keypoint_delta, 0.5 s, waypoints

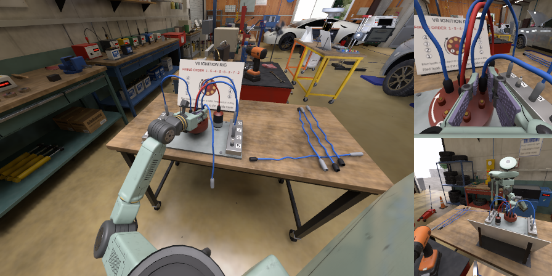R -24 349 572, 51 22 83, 85 -3 -52, 18. Base. Head -29 41. Camera 1350, 0 66 75, 100 0 0

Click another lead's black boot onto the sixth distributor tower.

R500517500515504491485505509 B500500500 E500500
